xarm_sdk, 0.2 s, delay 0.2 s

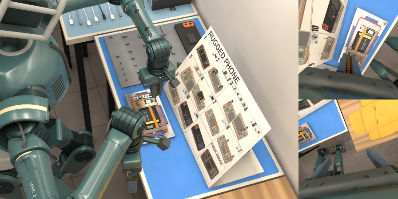R 300 -328 253, 0 0 -100, 0 -100 0, 110. L 434 44 79, 0 0 -100, -96 -28 0, 12. Base. Camera 233 -949 1360, 11 60 -79, 99 -14 2
right.set_servo_cartesian([299.8, -328.1, 253.2, -180.0, 0.0, 0.0])
right.set_gripper_position(850)
left.set_servo_cartesian([433.5, 44.3, 79.5, -179.9, 0.0, -73.6])
left.set_gripper_position(93)
base.move(0.0, 0.0, 0.0)

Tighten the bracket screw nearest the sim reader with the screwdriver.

right.set_servo_cartesian([300.2, -328.1, 253.3, -180.0, 0.0, 0.0])
left.set_servo_cartesian([433.6, 44.3, 77.5, -180.1, 0.1, -129.9])
left.set_gripper_position(0)
